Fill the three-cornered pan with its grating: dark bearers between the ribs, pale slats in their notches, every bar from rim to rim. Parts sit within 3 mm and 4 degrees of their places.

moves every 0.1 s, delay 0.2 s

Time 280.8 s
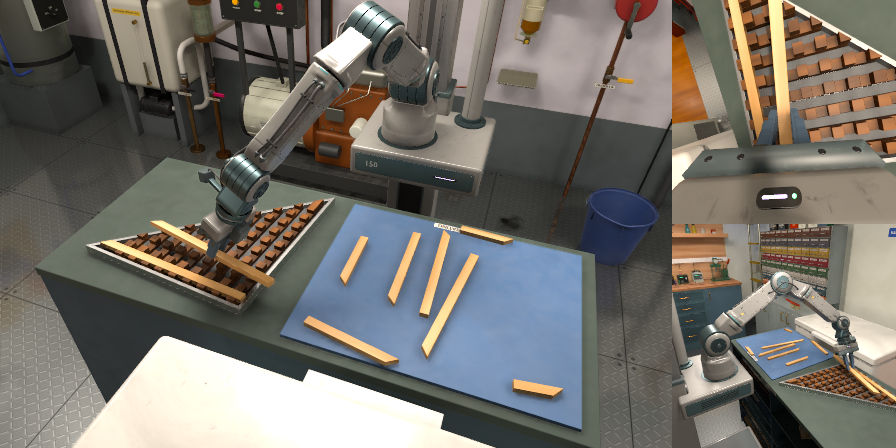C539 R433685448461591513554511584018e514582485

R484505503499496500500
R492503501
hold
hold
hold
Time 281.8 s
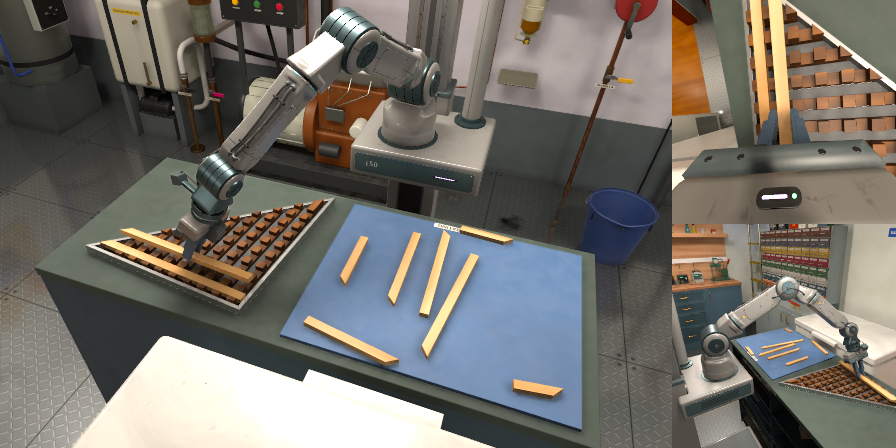C539 R421688449459591507545513589018e505585488

R502503502
R502502503501500500500
R500503501507500498500
R499505499512500495500
R500506498510500496500
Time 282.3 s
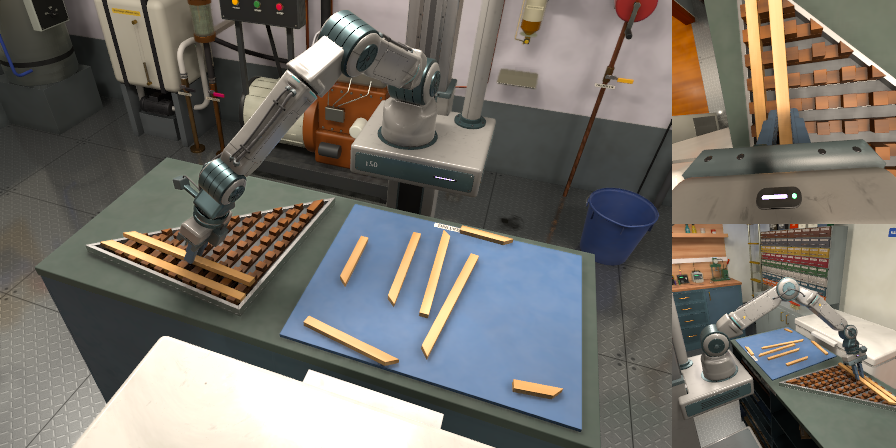C539 R422691450460591510545510589018e504587487

R502504498
R502503499500500500500
R501504499500500499500
R500503500
hold
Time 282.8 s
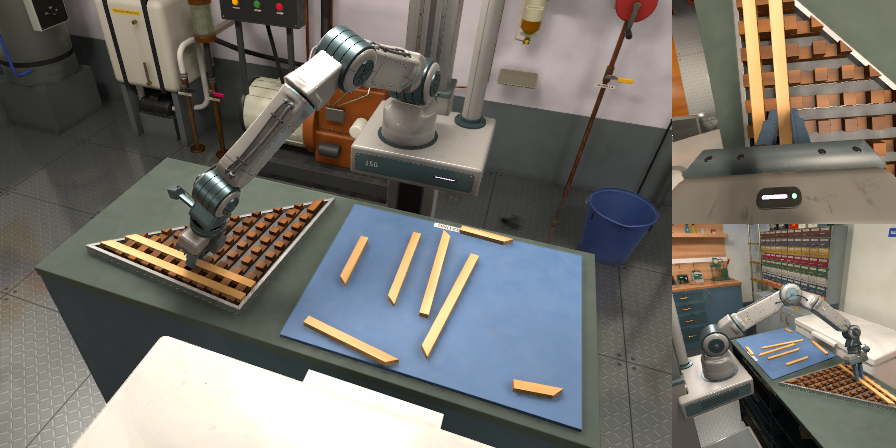C539 R422693449464591518545500589018e503593485

hold
R500502500500500500512
Re502502498
hold
R500500500
R500497500
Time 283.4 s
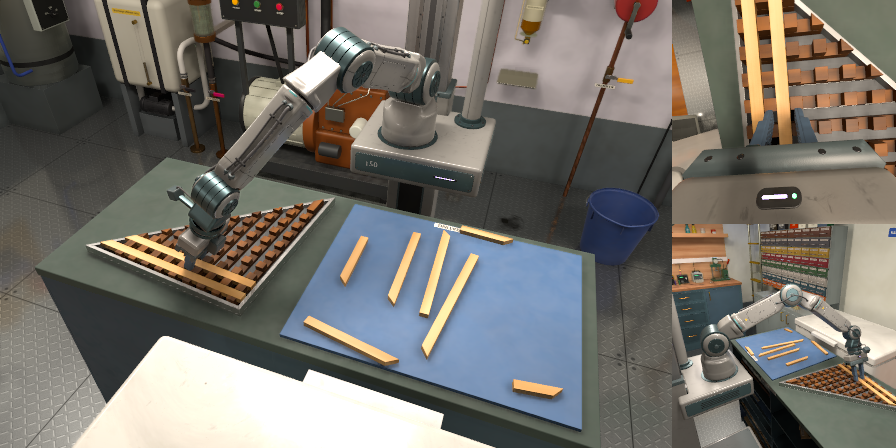C539 R422694449464592518545500589030e503593484

R500492500
R500485500
R500479500
R505479499500498500500
R513483498500494500500
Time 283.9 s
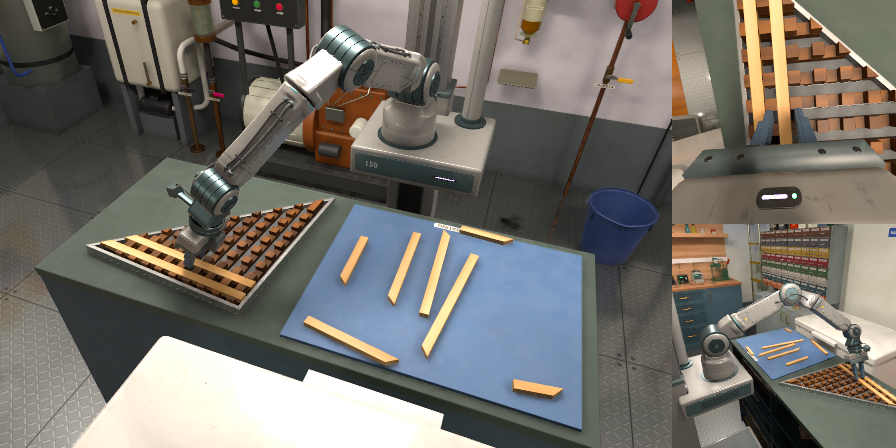C539 R422691449464592518545500589030e503592485

R525488496500490500500
R535492494500486500500
R546496492500483499500
R553499491500482499500
R557500490500482500500e535476504
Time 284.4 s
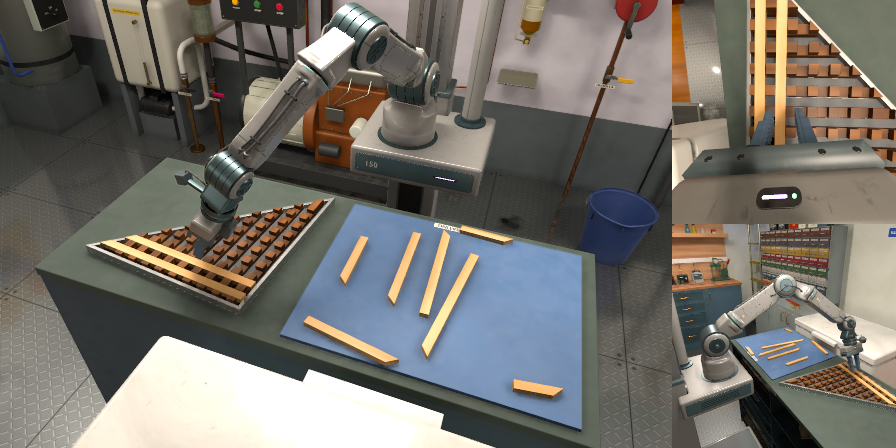C539 R431683448462592513534500594030e510581488

R558500489500483500500e536479503
R558500489500483500500e535481504
R557500489500483500500
R558500490500482500500
R559500489500482499500
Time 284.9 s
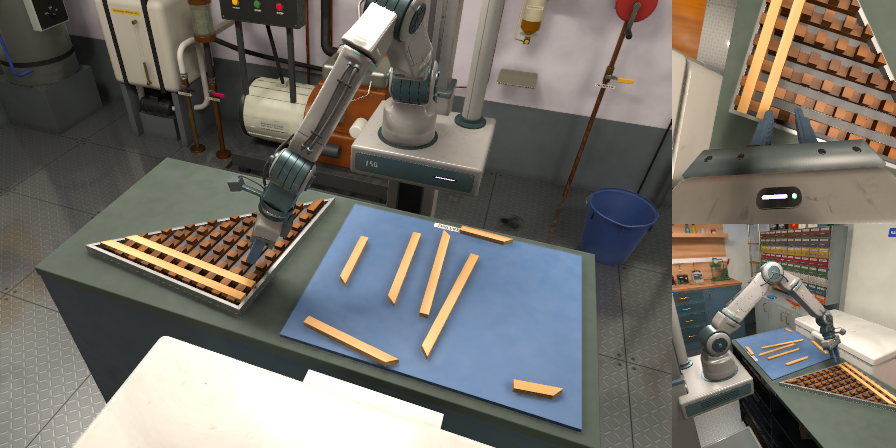C539 R459683443460592501503501600030e527569490

R558500489500483499500
R557501489500483500500
R558501489500483500500
R559500489500482500500
R558500489500482499500
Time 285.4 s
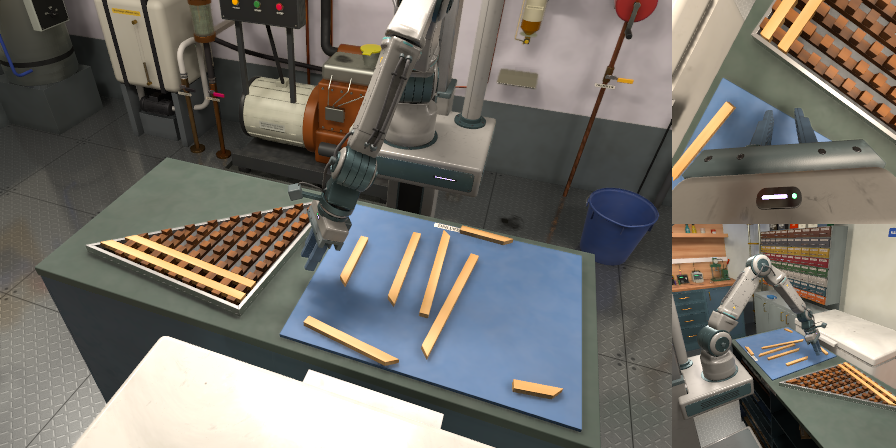C539 R488683437461592488473501596030e542563494

R558500489500482500500e527495507
R558500490501483500500e527497506
R558500489500483500500e525498506
R558500489500483499500e521498506
R558502489500482499500
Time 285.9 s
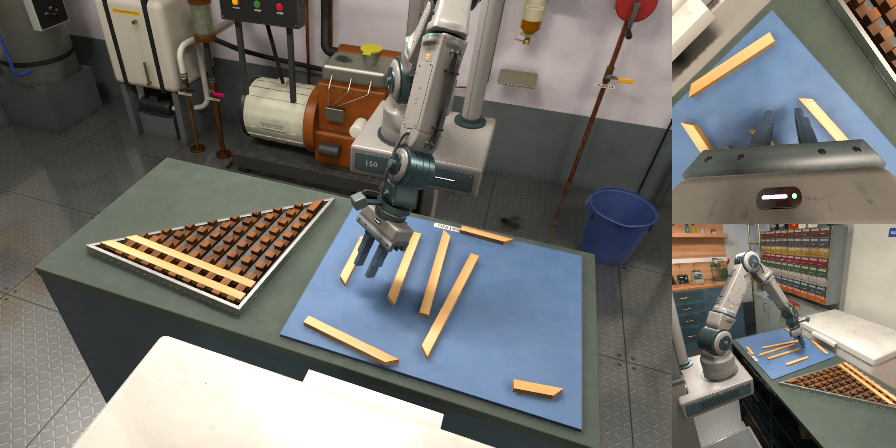C539 R520683432467592477443500582030e558560498

R556503489500482500500
R553506490500482500500
R546507491500484500500
R538509493500486500500
R529510495500490500500
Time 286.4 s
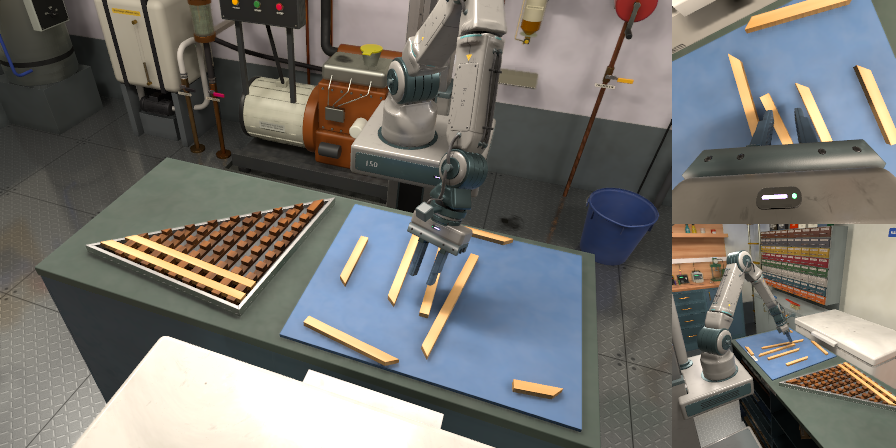C539 R545684427475592469422501563030e566560499

R520511497500494500500
R511508498500497500500
hold
R501500499
hold
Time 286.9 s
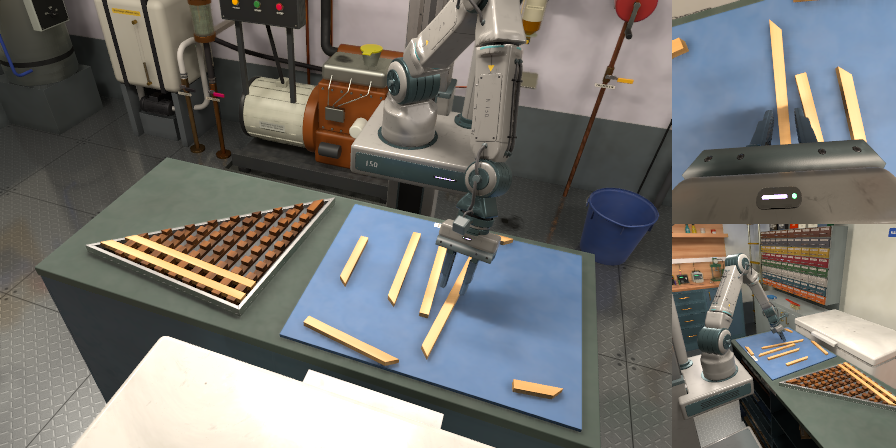C539 R559689425480592465413500550030e572563497

hold
R499506500
R499511500
R499514500
R500512500
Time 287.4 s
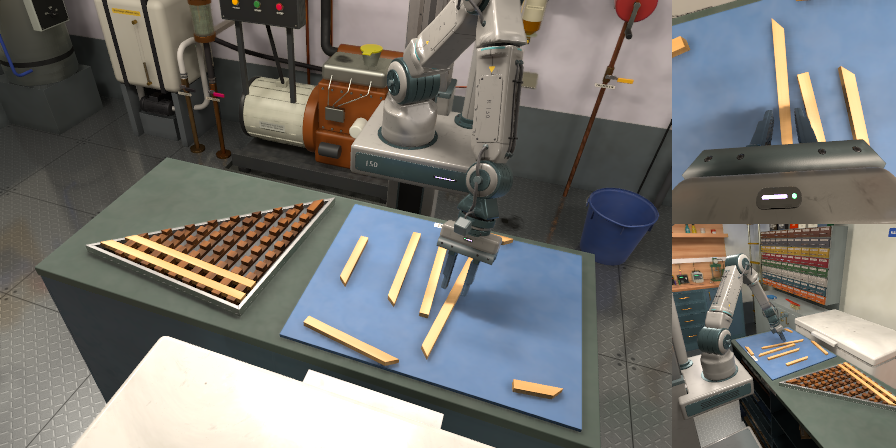C539 R559690425480592465413500550030e572565496

R500510500
R500506500
hold
hold
R500500500
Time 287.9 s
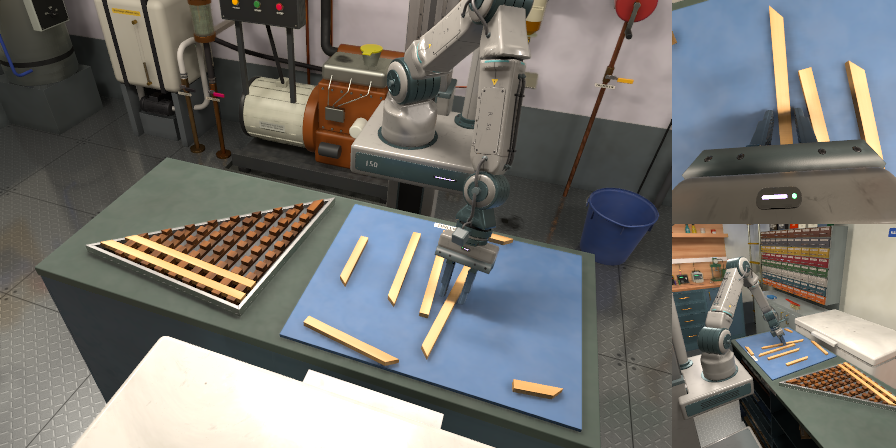C539 R559695424480592465413500550030e574567494

R500500500500500500470
hold
R500500500
hold
R500497500
R500491500
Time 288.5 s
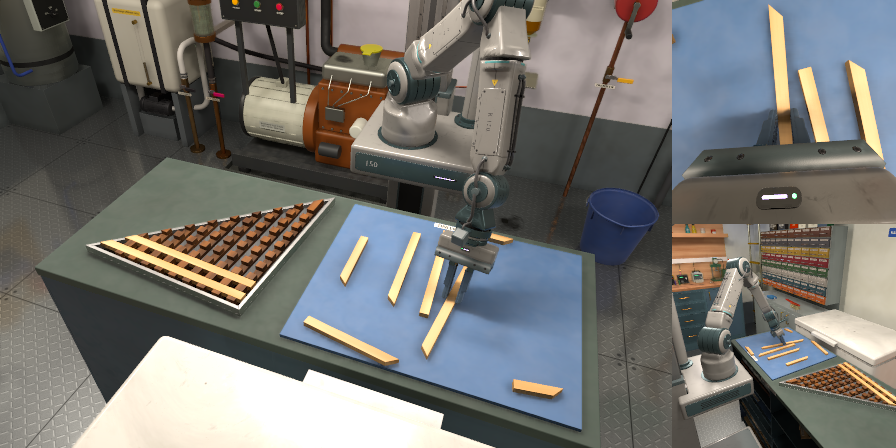C539 R559695425480592465413500550018e574567494

R500484500
R500478500
R495477501500502499500
R487481504500506499500
R476487507499510499500
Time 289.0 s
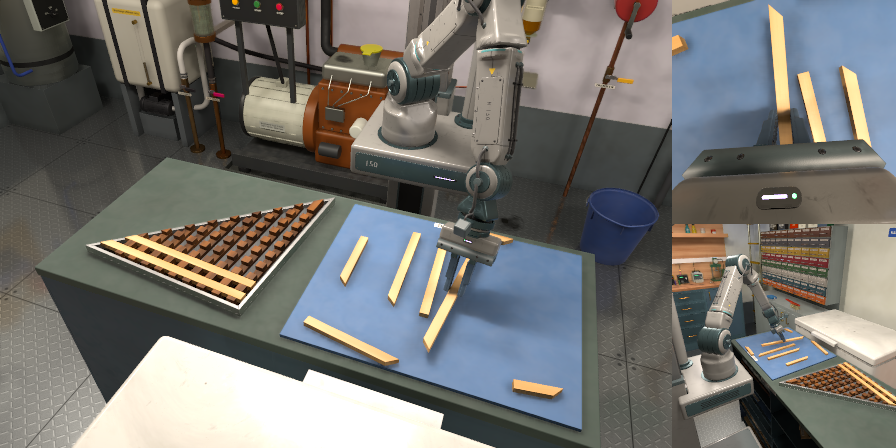C539 R559688424480592465413500550018e572564496

R466492509499514499500
R455496511499517499500
R447498513499518499500e488498500
R444500514499518499500
R444500515499518499500
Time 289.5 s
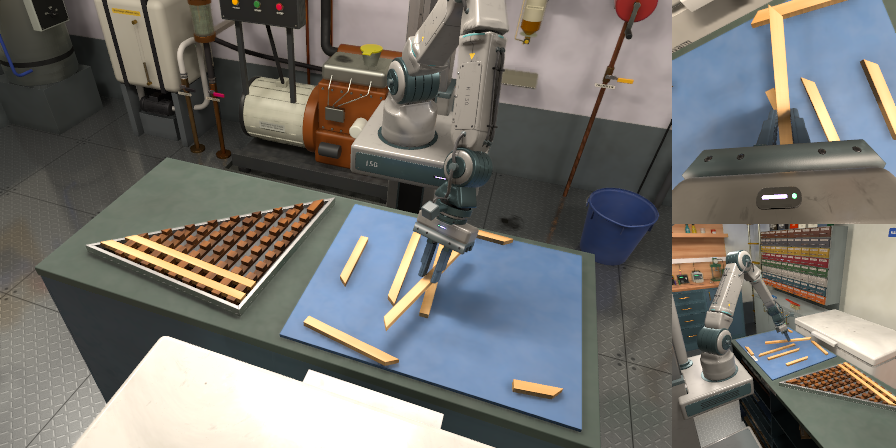C539 R541683429474592469428503569018e564559500

R443500515499518499500
R443500515499517500500
R443500515499517500500
R443500515499518500500
R443500515499518499500
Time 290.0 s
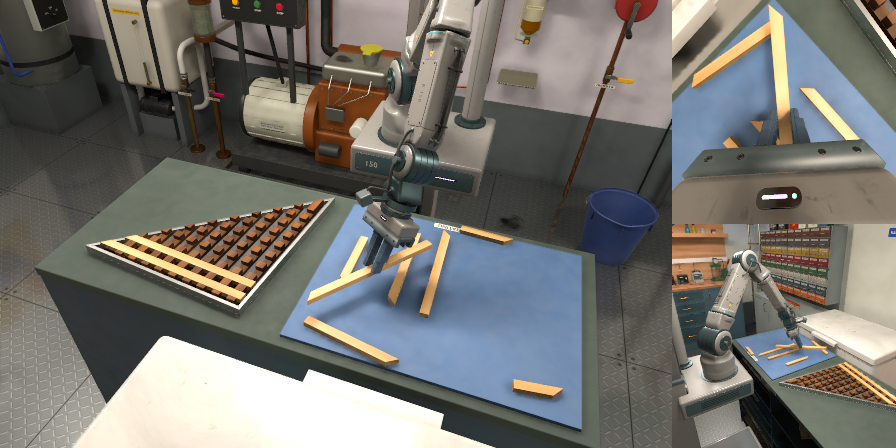C539 R512683436467591477452505588018e554559498

R444500514499518499500
R444499514498517500500
R443499514498517500500
R443499515498517500500e475508495
R443500515499518500500e474510494
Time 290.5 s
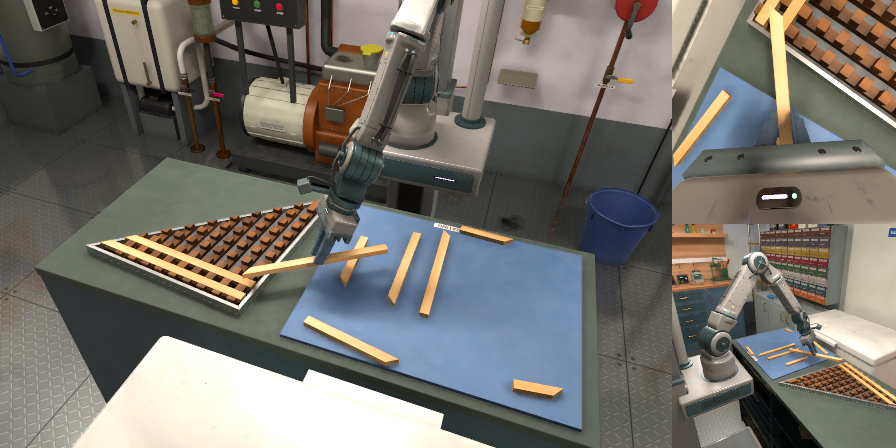C539 R487683443463591484478508597018e542560497

R444500514499518501500e473511494
R444499514499518501500e471511496
R443500514498517500500e471513496
R443500515498517500500e470515496
R445501514498517501500
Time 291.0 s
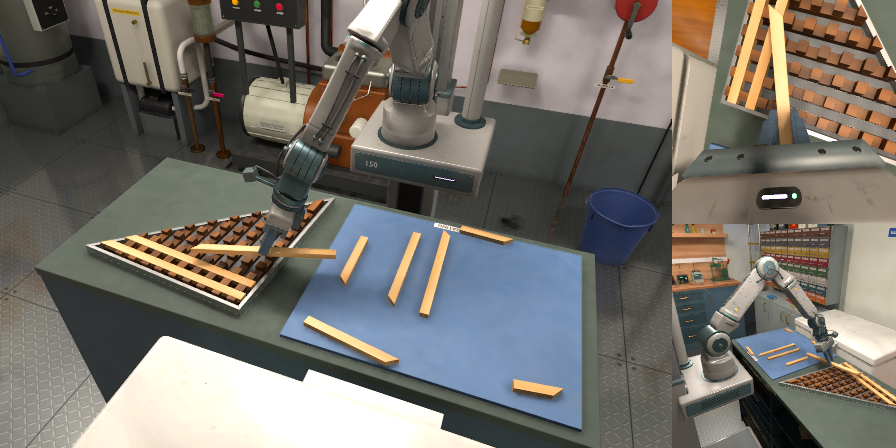C539 R458683450459591495509510599018e528565494

R449502513499518501500
R456504511499516501500
R463506509499514501500
R472506507499510501500
R480506505499506501500
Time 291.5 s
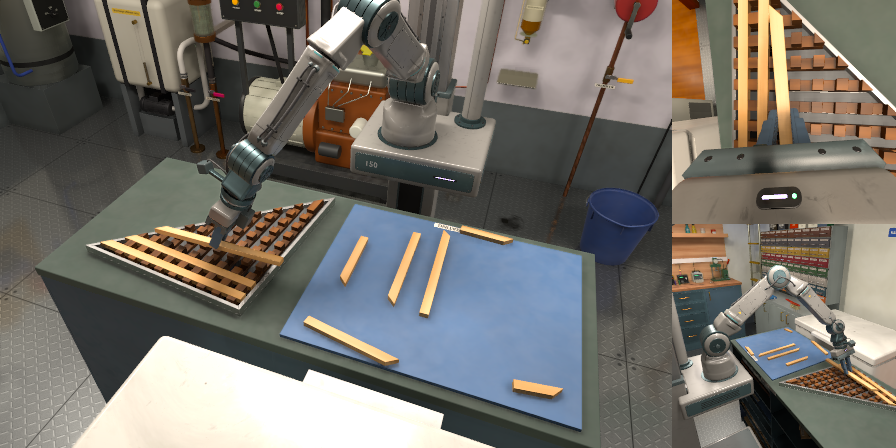C539 R431685456459591505539512591018e512575492

R489504503
R496502501500501500500
hold
R500500500
hold
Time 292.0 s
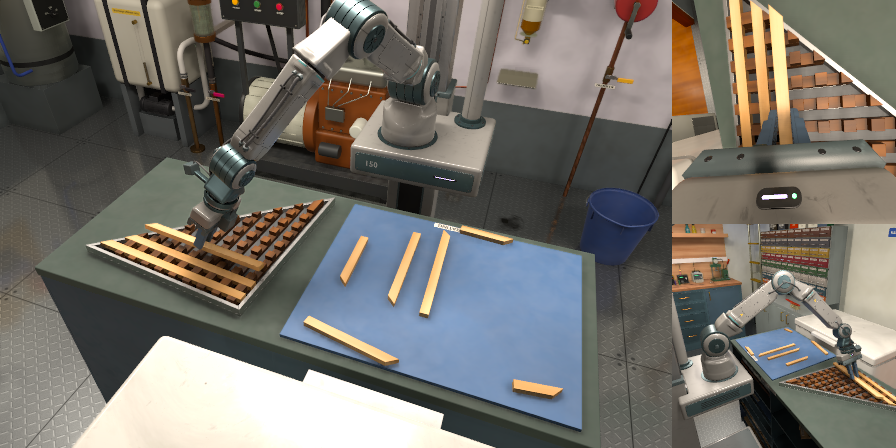C539 R425687458459591507545513588018e508579491

hold
R500503500
R500507501
R500508501
R500506501
R501503502
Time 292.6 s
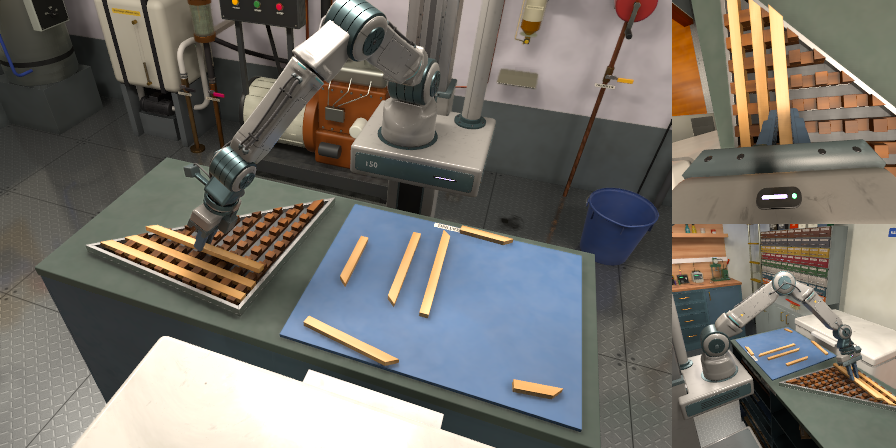C539 R425689458459591507545513588018e508580490

R502502503501500500500
R501503501506500497500
R500504498512500495500
R500506498511500496500
R501504498
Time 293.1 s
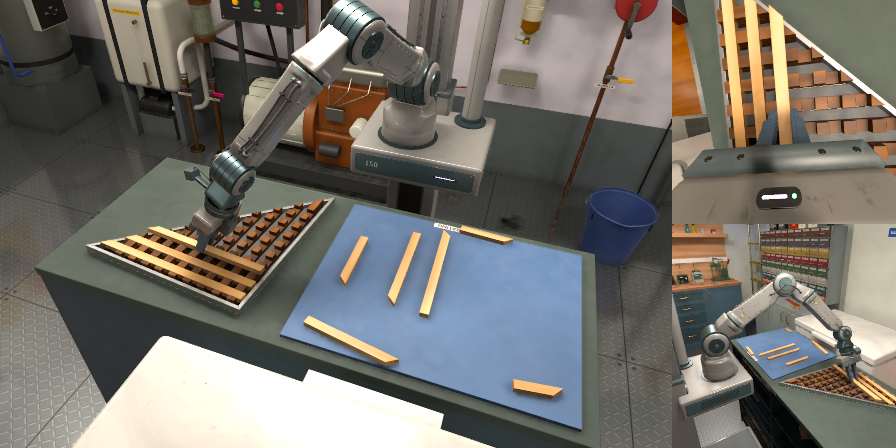C539 R426691459461591512545507589018e507581489

R502503499500500500500
R501504499499500499500
hold
hold
R500501500499500500512
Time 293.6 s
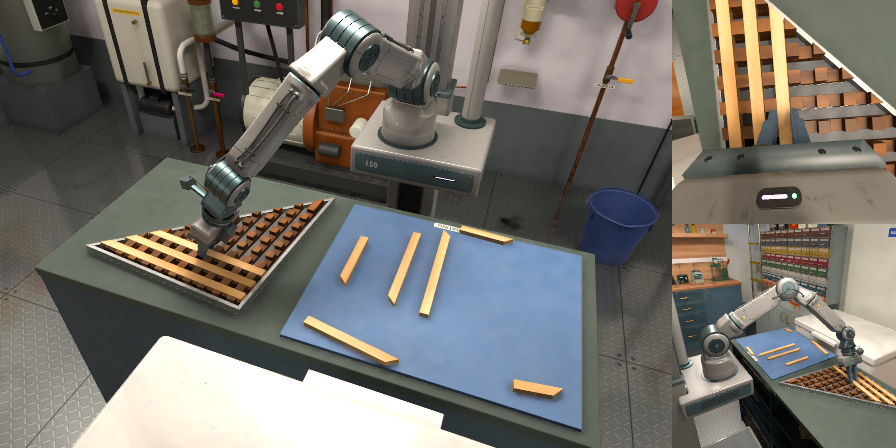C539 R426693458464592518545500589018e506586487

hold
hold
hold
R500499500
R500494500
R500489500
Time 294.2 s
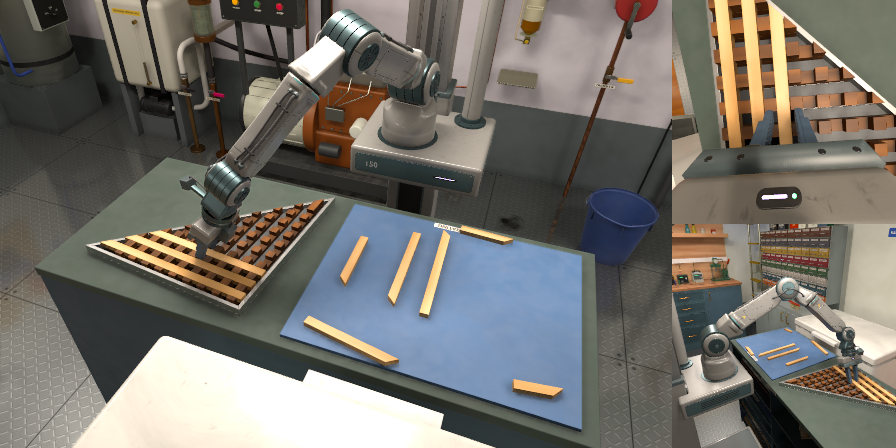C539 R426693458464592517545501589030e505586487

R500482500
R501480500501501500500
R508481499500504500500
R519486498500509500500
R531490496500513500500
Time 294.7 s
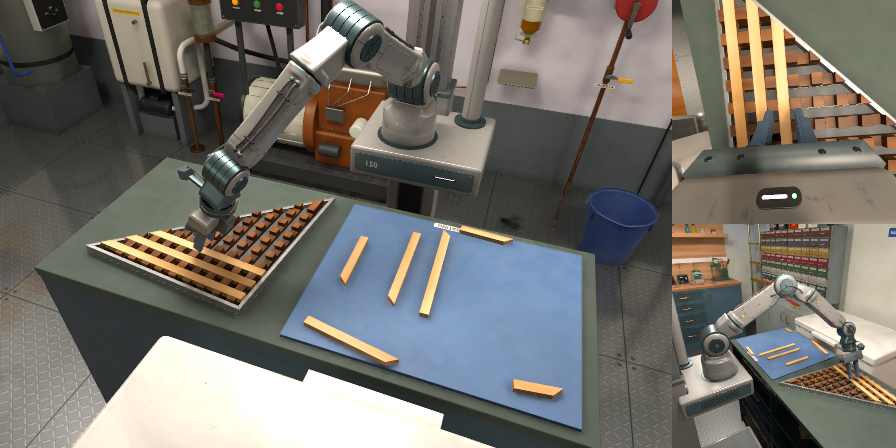C539 R427686458465592518547500588030e507582489

R542495495501516500500e529495489
R550497493500518500500e533495488
R556499493500519500500
R558500493500519500500
R559501493501518500500
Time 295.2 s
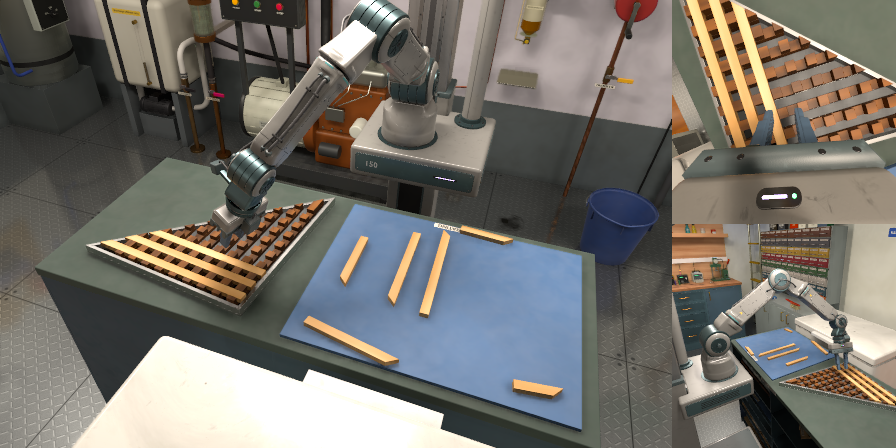C539 R448683455471592527569501572030e521578485

R559500493500518500500
R559500492500518500500
R559500493500518499500e530498496
R559500492501518499500
R559500493500518499500
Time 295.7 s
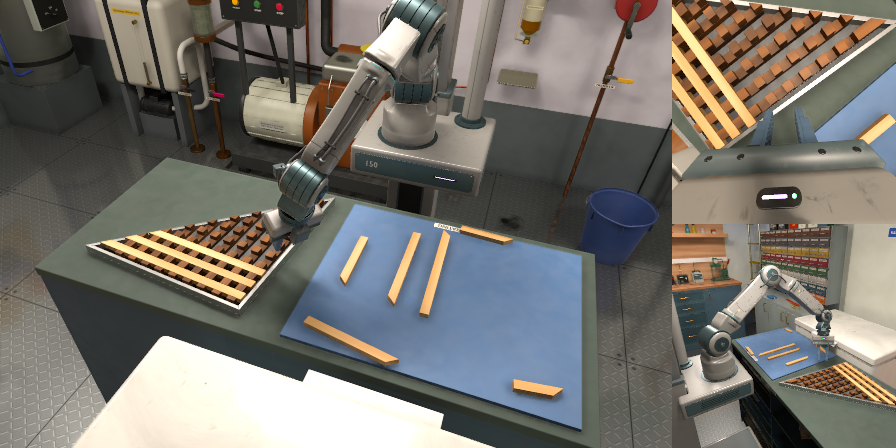C539 R475683452479592535587501550030e534576483

R559500493500518500500
R559500493500518500500
R559500492500519499500
R559500492500519499500
R558500493500518499500e525500501
